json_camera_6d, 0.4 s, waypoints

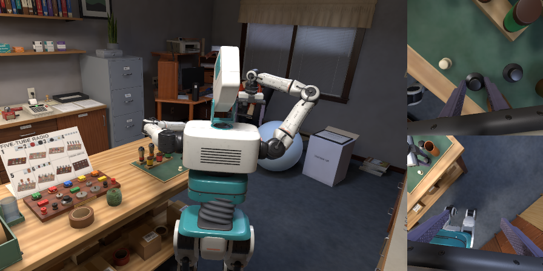R 243 -73 1496, -5 93 37, 100 7 -3, 128. L -107 182 1825, -6 93 37, -21 -37 90, 45. Base. Camera 884, 5 -93 -37
{"right": {"position": [0.243, -0.073, 1.496], "rotation": [0.052, -0.371, 0.927, 0.997, 0.068, -0.029], "gripper": 0.128}, "left": {"position": [-0.107, 0.182, 1.825], "rotation": [-0.975, 0.029, -0.220, -0.215, -0.375, 0.902], "gripper": 0.045}, "base": [0.000, 0.000, 0.000]}

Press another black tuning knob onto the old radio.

{"right": {"position": [0.243, -0.073, 1.496], "rotation": [0.052, -0.371, 0.927, 0.997, 0.068, -0.029], "gripper": 0.128}, "left": {"position": [-0.108, 0.182, 1.825], "rotation": [-0.975, 0.029, -0.220, -0.215, -0.375, 0.902], "gripper": 0.001}, "base": [0.000, 0.000, 0.000]}
